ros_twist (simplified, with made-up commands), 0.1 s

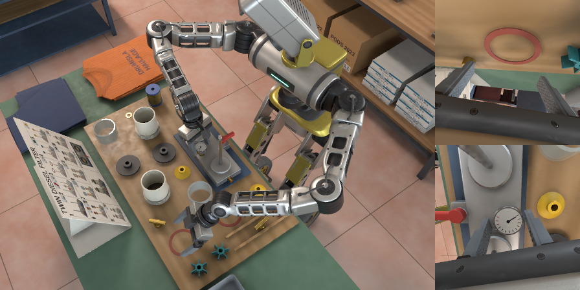R 377 -102 91, -1 18 -98, 100 7 0, 53. L 632 101 62, 57 -30 -77, 48 88 0, 101. Base. Camera 849 550 1262, -37 -43 -82, -74 67 -2

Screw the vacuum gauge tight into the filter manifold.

right_twist: {linear: {x: -0.005, y: -0.006, z: -0.001}, angular: {x: 0.01, y: -0.01, z: 0.86}}
right_gripper: {position: 0.053}
left_twist: {linear: {x: 0.000, y: 0.000, z: 0.000}, angular: {x: 0.00, y: 0.00, z: 0.00}}
left_gripper: {position: 0.101}
cmd_vel: {linear: {x: 0.000, y: 0.000}, angular: {z: 0.00}}
